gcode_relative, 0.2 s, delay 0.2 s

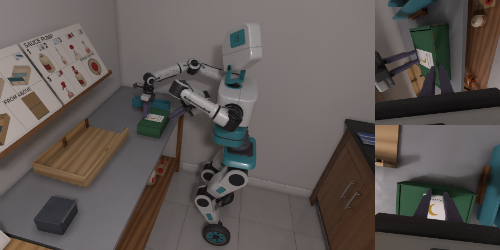R 594 -1 87, 9 0 -100, -1 -100 0, 33. L 422 -1 103, 75 18 -64, -65 -2 -76, 12. Base. Camera 86 1314 972, 14 -82 -56, -97 -22 8

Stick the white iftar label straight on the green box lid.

T2 G91 G1 X7.2 Y0.9 Z-18.8 A-2.1 B3.3 C-2.7 S12.1
